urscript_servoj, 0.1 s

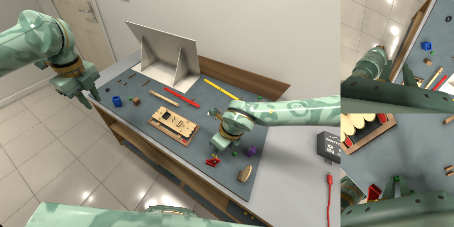R joints 93 41 -112 122 -131 84 15, 372 -162 25, 0 0 -100, 71 -71 0, 14. L joints 86 62 -70 116 134 -127 -12, 427 299 186, 1 1 -100, 94 -35 0, 30. Torso joints 332. Base. Camera 144 7 511, 62 6 -78, 9 -100 0
servoj([1.6316, 0.7215, -1.9556, 2.1330, -2.2794, 1.4730, 0.2552]) # right
rq_move(223) # right
servoj([1.4992, 1.0869, -1.2204, 2.0313, 2.3431, -2.2204, -0.2100]) # left
rq_move(186) # left
set_torso([0.332])
set_base([0.000, 0.000, 0.0000])

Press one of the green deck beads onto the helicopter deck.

servoj([1.6392, 0.7242, -1.9526, 2.1406, -2.2748, 1.4796, 0.2544]) # right
rq_move(255) # right
